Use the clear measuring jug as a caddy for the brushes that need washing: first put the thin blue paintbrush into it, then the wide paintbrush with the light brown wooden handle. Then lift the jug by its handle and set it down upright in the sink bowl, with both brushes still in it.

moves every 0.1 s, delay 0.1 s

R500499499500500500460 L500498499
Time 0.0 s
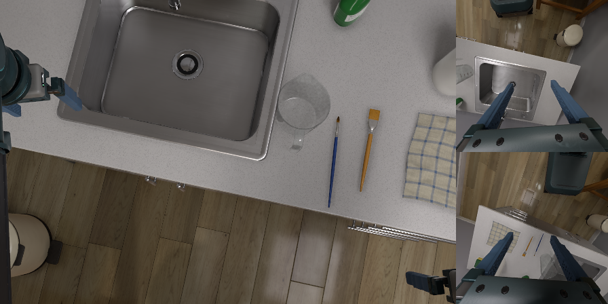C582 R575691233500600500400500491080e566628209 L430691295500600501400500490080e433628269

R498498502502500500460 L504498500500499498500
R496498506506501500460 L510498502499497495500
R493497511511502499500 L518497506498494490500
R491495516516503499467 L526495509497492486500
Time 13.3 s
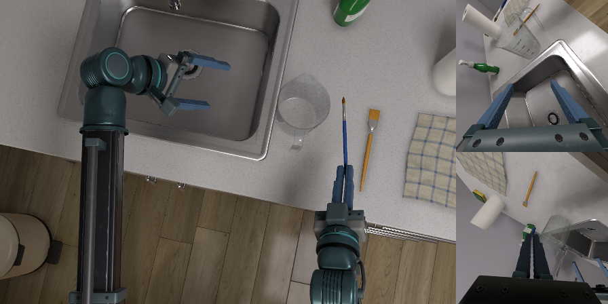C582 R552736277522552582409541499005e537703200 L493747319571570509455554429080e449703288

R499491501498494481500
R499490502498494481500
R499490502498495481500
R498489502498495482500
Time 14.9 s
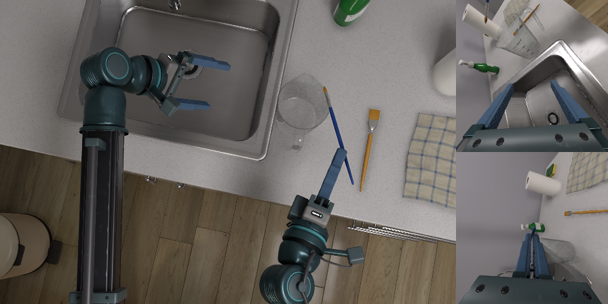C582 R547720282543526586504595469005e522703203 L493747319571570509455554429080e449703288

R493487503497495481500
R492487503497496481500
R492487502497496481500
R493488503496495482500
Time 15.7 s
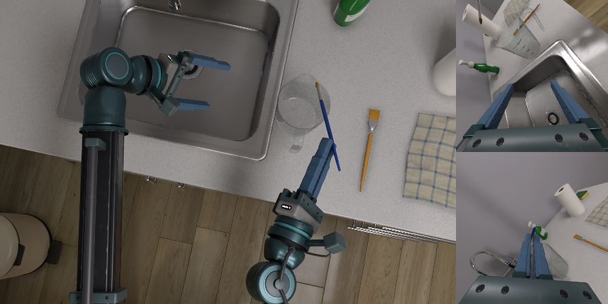C582 R540712286542514590554575463005e518703204 L493747319571570509455554429080e449703288

R492498504492495482500
R491502506491495484500
R491507507489495485500
R492513508487496487500
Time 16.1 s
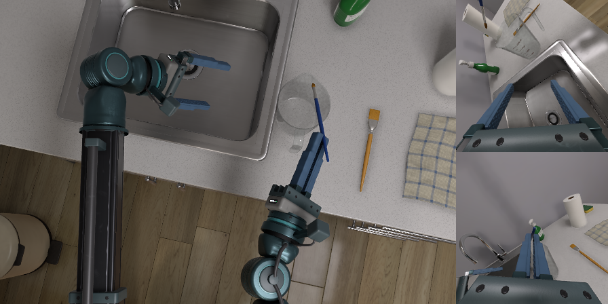C582 R536713289539516591575551459005e516703206 L493747319571570509455554429080e449703288

R493518509485496488500
R493522511483496490500
R494525512482496491500
R495527513482497492500
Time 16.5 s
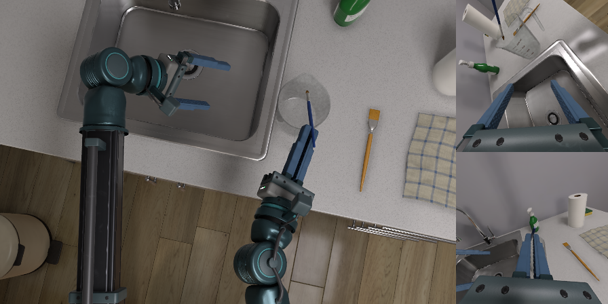C582 R533722294537530588584528454005e514703213 L493747319571570509455554429080e449703288

R496527513482497493500
R497525514482497494500
R498522513484497495500
R498518511487498496500
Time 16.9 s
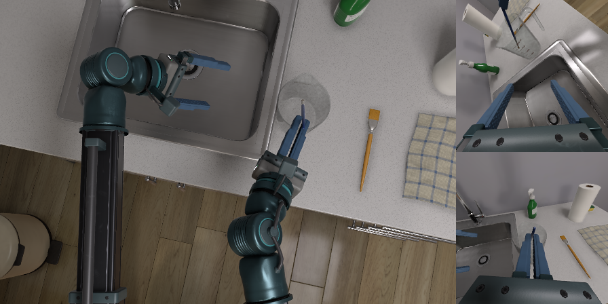C582 R532732299538546580588510453005e513703222 L493747319571570509455554429080e449703288

R498513508489498497500
R499508505493499498500
R500504503496499499500
hold
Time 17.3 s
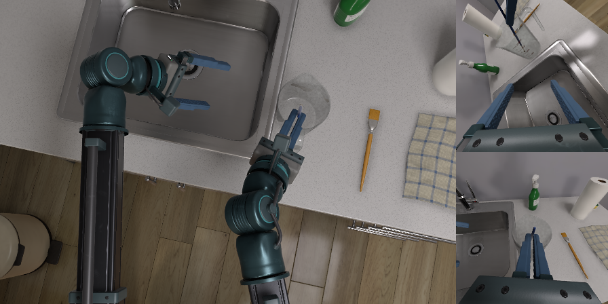C582 R532738303538556574589500455005e512703231 L493747319571570509455554429080e449703288

R500499499499500500500
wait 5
R500497500
hold
hold
R500498499500500500500
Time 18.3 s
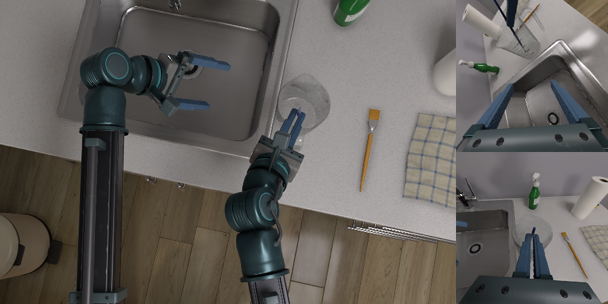C582 R532738303538556574589500455005e512703232 L493747319571570509455554429080e449703288

hold
R500498499500500500523
hold
R500494500502500499500
R501488503505499498500
R504479503509499496500
R507470500514498494500
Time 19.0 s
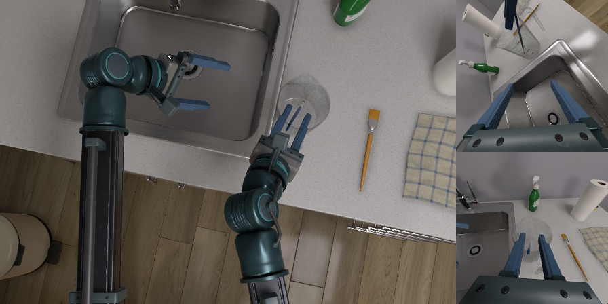C582 R532737304538553576589500455028e512703231 L493747319571570509455554429080e449703288

R515472491512497495500
R528484479506496498500
R537498472500496500509
R540507469496497502500
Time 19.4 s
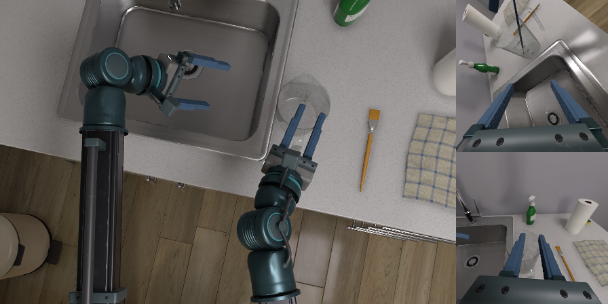C582 R539728300538539584591501459028e518703222 L493747319571570509455554429080e449703288

R540512470493498502500
R541513472492498502500
R540513475493498503500
R537511479494498503500
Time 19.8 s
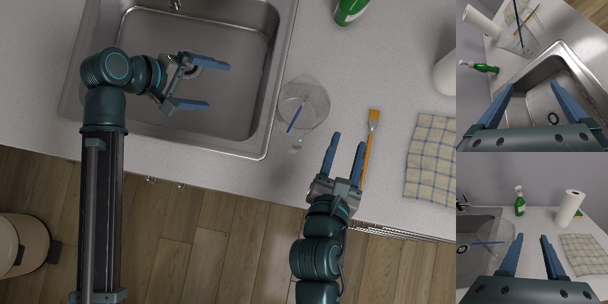C582 R558733287533548581593500463037e538703209 L493747319571570509455554429080e449703288

R529508485495498501500
R519505490496499500500
R509502494
hold
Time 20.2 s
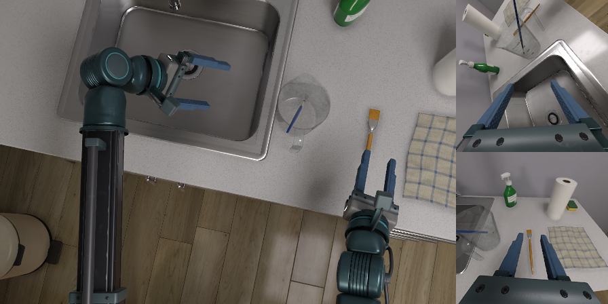C582 R569737281530554579594500465037e546703206 L493747319571570509455554429080e449703288

R501498499500500500500
hold
hold
R499500499 L500499499
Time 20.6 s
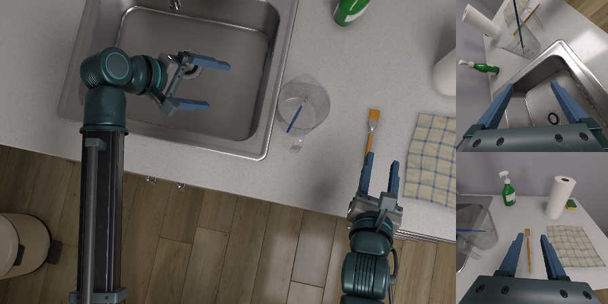C582 R570737281530554579594500465037e547703206 L493747319571570509455554429080e449703288

R499505499e500506501 L500504499e500506501
R500513499e500514501 L500512499e500514501
R500520499e501520501 L500520500e501520501
R500525500e501523502 L500525500e502523501
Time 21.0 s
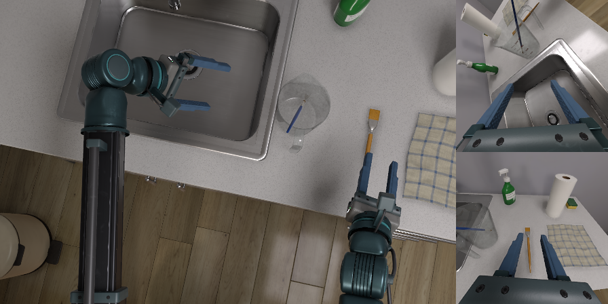C582 R570741281530554579594500465037e547708206 L493751319571570509455554429080e449708288

R500528499e501523503 L500528499e503523501
R500526499501500500500e501522502 L499526499e502522500
R499524499e501522501 L499524499e501522500
R499524499e500522501 L499524499e500522500
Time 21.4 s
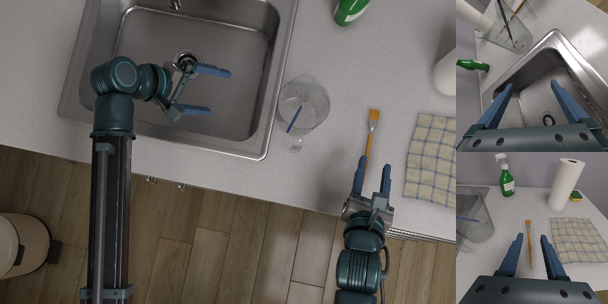C582 R570752281529555578594500465037e547718207 L493762319569572509454553429080e449718288

R500524499e500522501 L500524499e501522500
R500523499e500522501 L500523499e500522500
R500522499e500522500 L500522499e500522500
R500519499e500522499 L499519499e498522500
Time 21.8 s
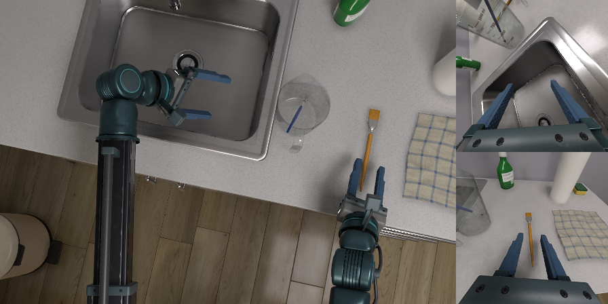C582 R570761281529555578594500465037e547726207 L493771319569571509454553429080e450726288

R500513499e500517499 L499513499e497517500
hold
hold
hold
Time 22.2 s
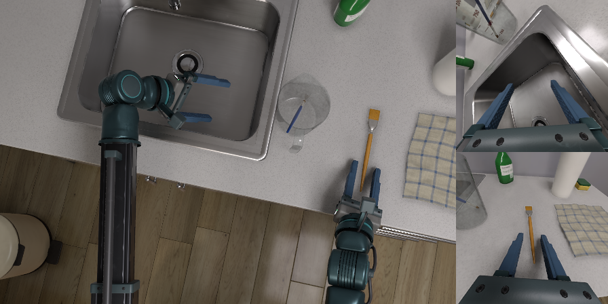C582 R570767281530554579594500465037e547733206 L493777319571570509455554429080e449733288

hold
R500500500499500500500
R500502499498500501500
R500502499
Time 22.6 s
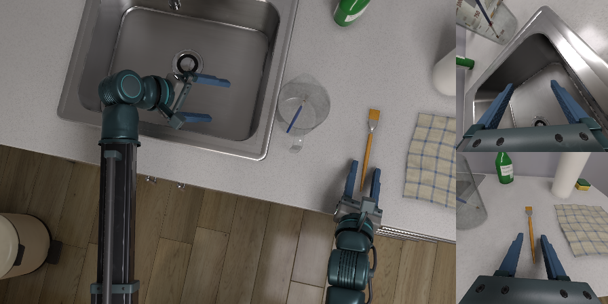C582 R570767281530554579594500465037e547733206 L493777319571570509455554429080e449733288

R501502499498500501500
R501502499
R500502499498500501500
R500502499
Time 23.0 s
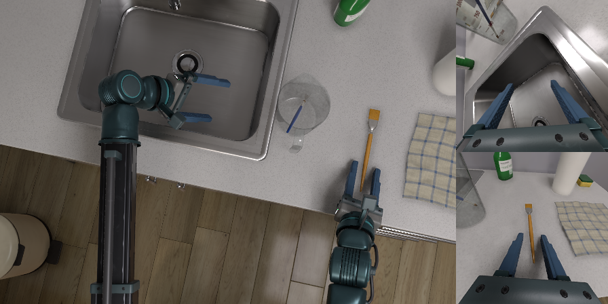C582 R570769281529557577594500465037e547733208 L493777319571570509455554429080e449733288

R500502499498500500500
R500502499498500500500
R500498499500500500500
hold
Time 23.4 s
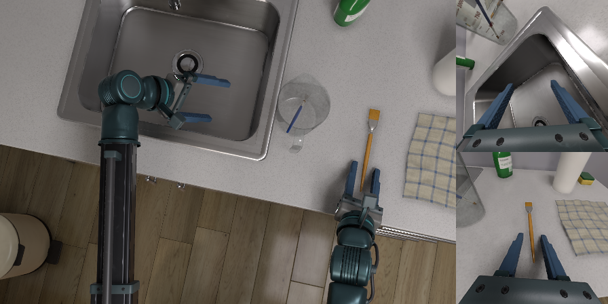C582 R570769281528558576594500465036e548733208 L493777319571570509455554429080e449733288

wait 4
R500498499500500500464
hold
hold
hold
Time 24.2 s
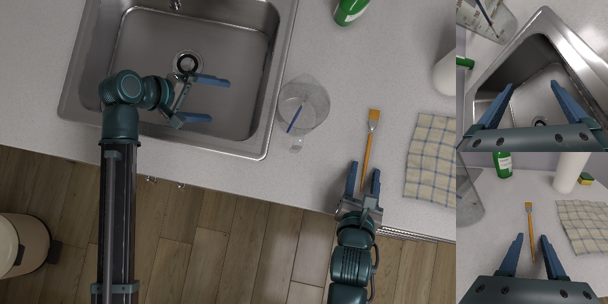C582 R570769281529558576594500465032e548733208 L493777319571570509455554429080e449733288

hold
hold
hold
hold
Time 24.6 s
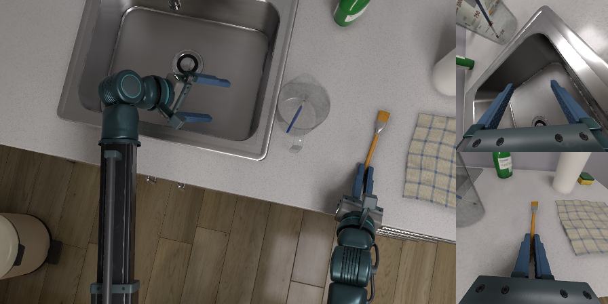C582 R570769281529558576594500465007e548733208 L493777319571570509455554429080e449733288

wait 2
R499496500 L500496499
R499492500e500493501 L500491499e500493500
R500485499e500486500 L500484499e500486501
R500477499e500481499 L500477499e499481501
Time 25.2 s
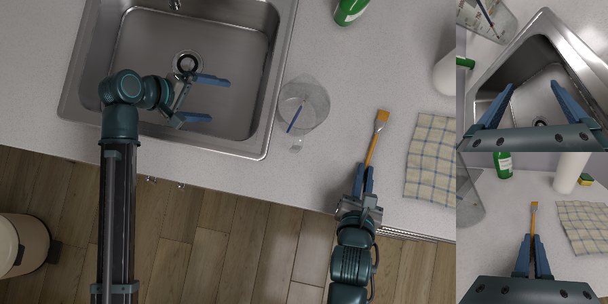C582 R570768281528558576594500465007e548730208 L493775319571570509455554429080e449730288

R500471499e500478498 L500472499e498478501
R500469499e499477497 L499469500e497477500
R500470499e499478498 L499470500e497478501
R499471499e499478499 L500471499e499478500
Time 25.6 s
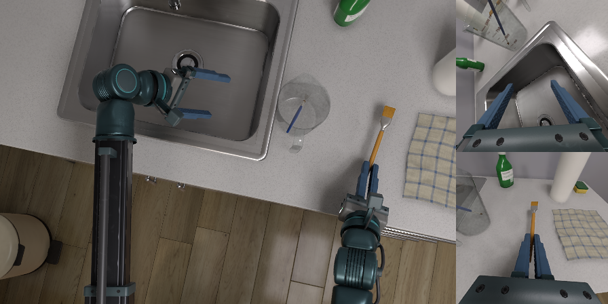C582 R570757281529557577594500465007e547720207 L493765319572569509456555429080e448720288

R499472499e500478500 L500472499e500478500
R500473499e500478500 L500472499e500478500
R500473500e500478500 L500472499e500478500
R500473500e500478500 L500473499e500478500
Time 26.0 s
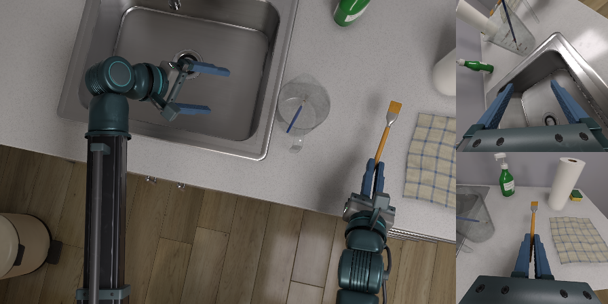C582 R570747281529556577594500465007e547710207 L493755319572569509456555429080e448710288

R500474499e500478500 L500474499e500478501
R500477499e501478501 L500477499e502478501
R500483499e501482502 L500483499e502482501
hold
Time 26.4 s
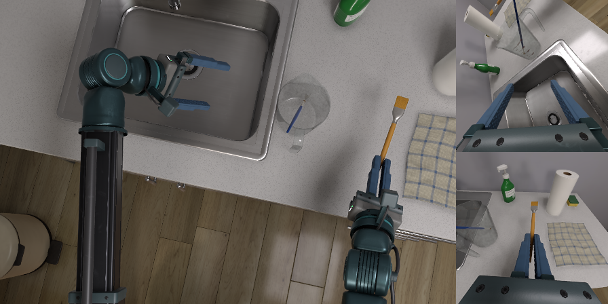C582 R570738281529558577594500465007e548701208 L493745319571570509455554429080e449701288

hold
hold
hold
hold
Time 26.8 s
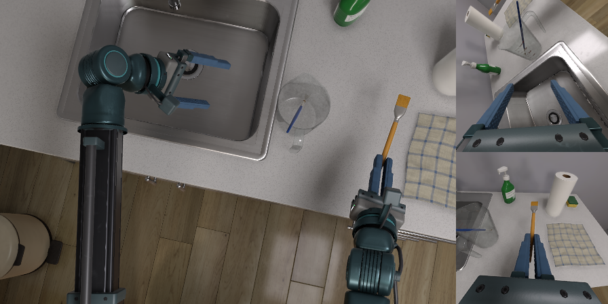C582 R570737281529558576594500465007e548700208 L493745319571570509455554429080e449700288

R497497500502500504500
R494497500504500508500
R492496501506501513500
R490494502507501516500
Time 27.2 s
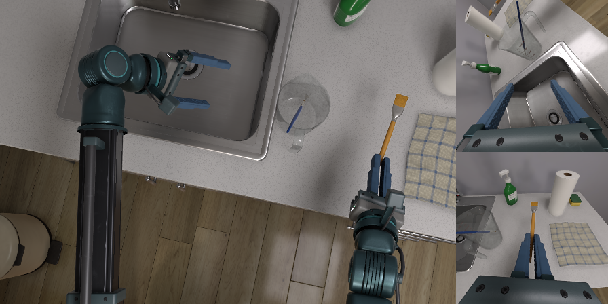C582 R568736282523557579593512465007e549700207 L493745319571570509455554429080e449700288

R488493502507501518500
R488492502507500519500
R488492503506500519500
R488492503505501519500
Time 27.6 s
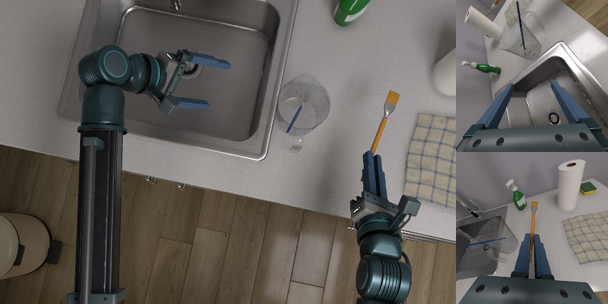C582 R563734283508553584585540466007e552700205 L493745319571570509455554429080e449700288

R488491502505501519500
R488491501504501519500
R489491501503500519500
R489491502503500520500
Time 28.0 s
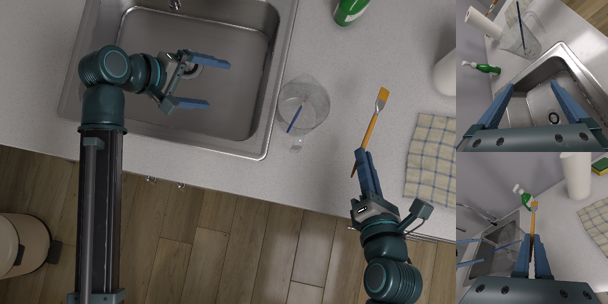C582 R558731284495549587570564468007e555700205 L493745319571570509455554429080e449700288

R490491502502500520500
R490491502501500520500
R491491501500499519500
R491491501500499519500
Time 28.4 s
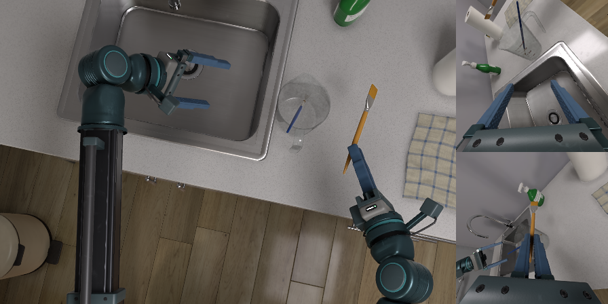C582 R554728285481544588548582469007e559700206 L493745319571570509455554429080e449700288

R491490501499499520500
R492490501498499520500
R493490501498499519500
R493490501497499519500
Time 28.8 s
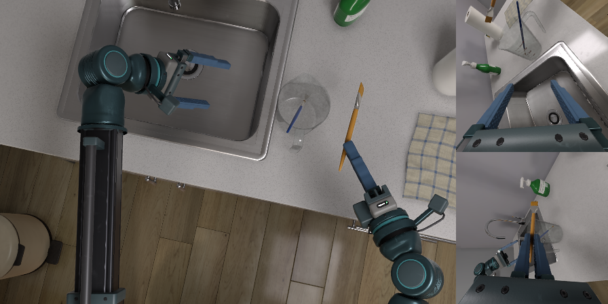C582 R551725286468539586523592468007e563700208 L493745319571570509455554429080e449700288

R493489501497499519500
R494489501496499519500
R495488502496498519500
R495488502496498519500
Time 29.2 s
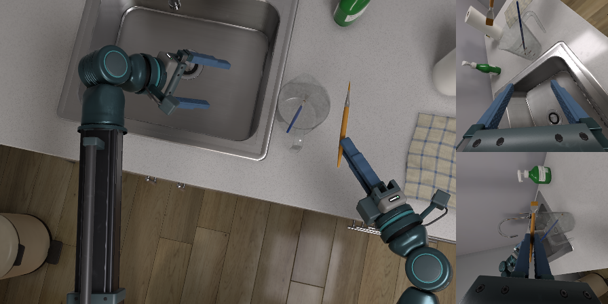C582 R549721287456533584497593462007e567700210 L493745319571570509455554429080e449700288

R495488502495499519500
R495488501494499519500
R496488502494498519500
R496488503494498519500
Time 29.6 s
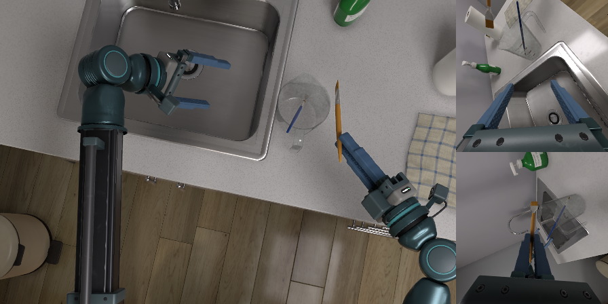C582 R547717288447527581475586456007e569700213 L493745319571570509455554429080e449700288

R495489503493499518500
R495490503492499517500
R495492504491499517500
R495494505489499516500
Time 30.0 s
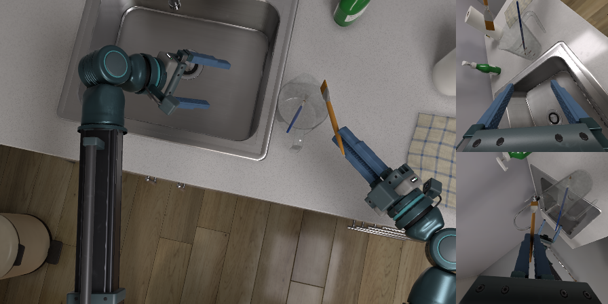C582 R545713290439520577453569444007e573700218 L493745319571570509455554429080e449700288

R495499506487499515500
R495504507485499513500
R495510509484499510500
R494516510482499507500
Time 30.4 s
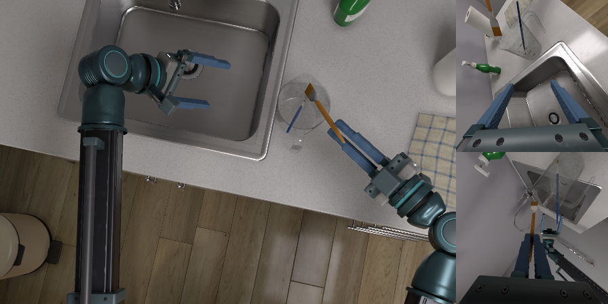C582 R543716294434524571443545432007e574700225 L493745319571570509455554429080e449700288

R493520511481500504500
R493523512481500502500
R493525514480500500500
R492526515480499499500
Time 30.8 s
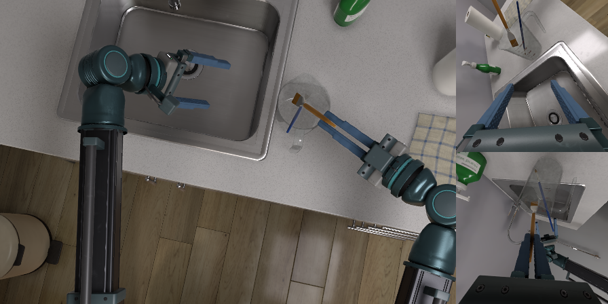C582 R540724298432537563441524423007e574700233 L493745319571570509455554429080e449700288

R493525515482499497500
R494523513484499496500
R495519510487499496500
R496514507490499496500
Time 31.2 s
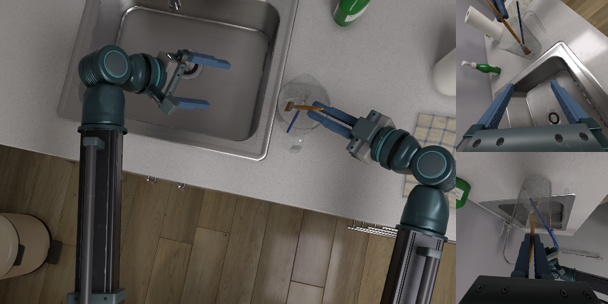C582 R538735305433555551443506418007e572700247 L493745319571570509455554429080e449700288

R497509504493499497500
R499505502496500498500
hold
hold
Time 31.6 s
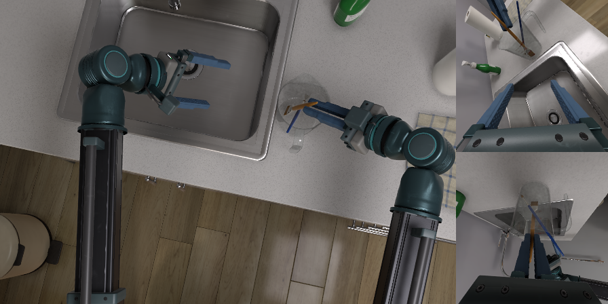C582 R537739307435561545443500418007e570700254 L493745319571570509455554429080e449700288

R499498499500500500500
hold
R500498499500500500520 L500497499500500500460
L505497494497498499460
R499496499 L512496489494496499460
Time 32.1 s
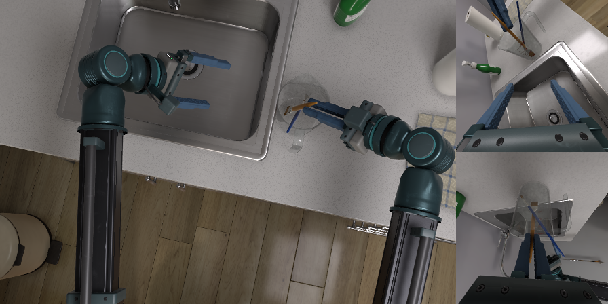C582 R537739307435562545443500418007e570700254 L493745318571570508456553427080e449700287

R497491500503499503500 L520496482490494498500
R494484498505498506500 L525495478487493497460
R492479485507497509500 L527495475486493497463
R490476469507497509500 L526494475486492498500
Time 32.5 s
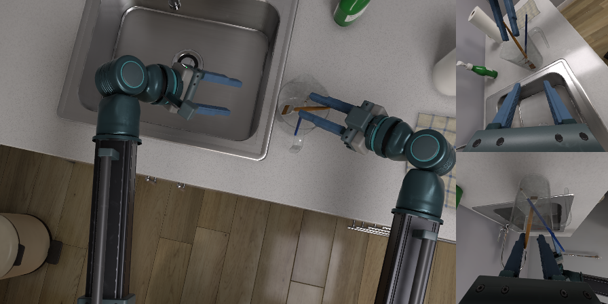C582 R535734305429553546446501416027e571701251 L503744310573568503465541416034e457701282

R489484455504498506500 L525494474486492498500
R488494447500498502500 L524494474485492498500
R487501444498498499500 L522495473485493499500
R485505445497499498500 L521495473486493499500
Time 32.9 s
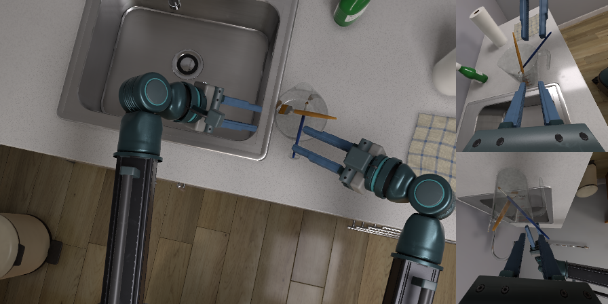C582 R530731284426549546448500415027e568700231 L514742299575566497477522405026e465700275

R484506446496500497500 L520495475487494499500
R483507446496500497500 L518495479489495499500
R482508447497500496500 L515495485492496499500
R481508448497500496500 L510496491495497500500
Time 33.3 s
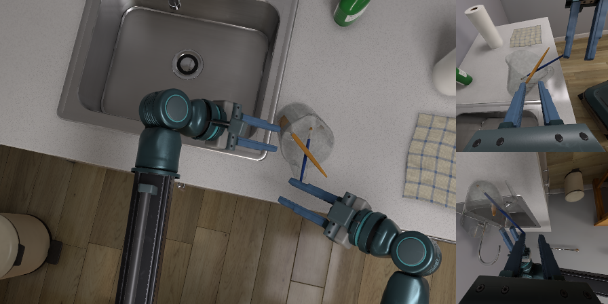C582 R523735262428554543448498415027e560700210 L522741290576564492485506401026e471700270

R483507452497500496500 L505497496
R486506459497500497500 L502498498499500500500
R490504471497500498500 L500498499
R494503482
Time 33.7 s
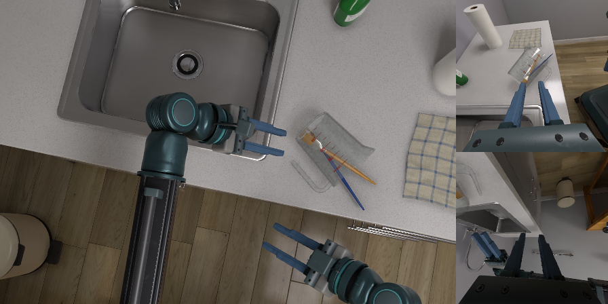C582 R517738244431560541447497415027e553700194 L523741289576564492486504401026e472700269

R497500492
hold
hold
hold
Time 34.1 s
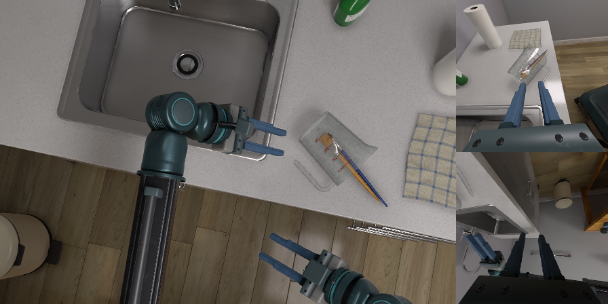C582 R516738243431560541447497415027e552701192 L523741290576564491486504401026e472700270

hold
R509500501500501499473 L491498494501497500500
R521502504499503498500 L480497488502494499500
R533504507498504497500 L468496481503492499500
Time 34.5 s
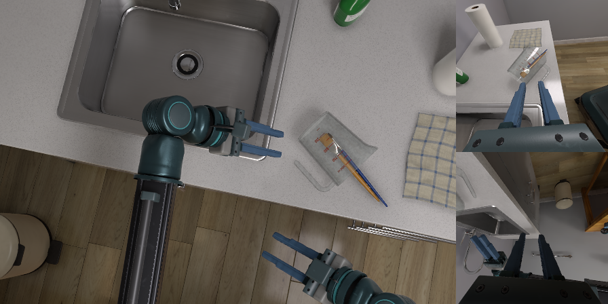C582 R520739244432561542446497416027e555700193 L520741287577564496490505401026e468700265

R542506509498505496500 L460495477503490498500
R546507511498506496500 L457495475503488498500
R547507511497506495500 L456495474503488499500
R547508510497505495500 L456496474504488499500
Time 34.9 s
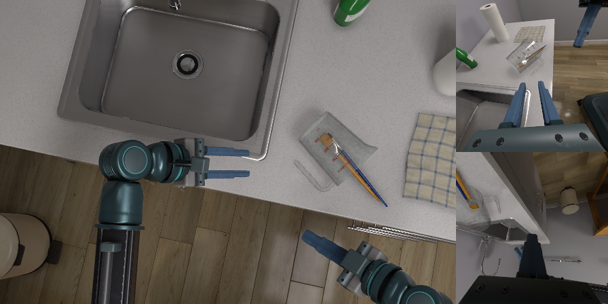C582 R539742248439566544439497421000e567700197 L502739277578562511506509401026e452700245

R547508510497505495500 L455496475504488499500
R547508510497506495500 L455496474503488499500
R546508510496506495500 L456496474503488499500
R546509510496506494500 L456496474503488500500
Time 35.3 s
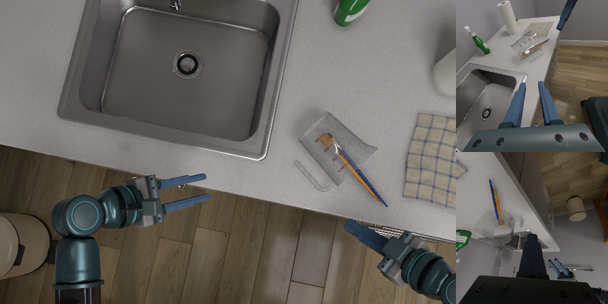C582 R559746253448572545433498426000e579700202 L483738267575559528524514404026e438700224

R546509510496506494500 L456496475503488500500
R542508508496505494500 L460496477503489500500
R536507507497504495500 L466496480502491500500
R526505505498503496500 L475497486501493500500
